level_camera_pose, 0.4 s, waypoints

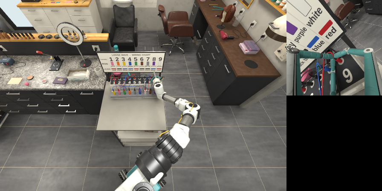R 122 1019 910, -5 40 91, 27 89 -38, 1, tips 0 -7 166, 8 1 166, -6 -1 166. Base. Head -42 57. Camera 2044, 0 84 54, 100 0 0
R531755477495540591527589462001t500500500i500500500m500500500 B500500500 E500500

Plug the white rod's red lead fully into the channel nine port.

R530756477494541591527589462007t500515491i482494490m516496491
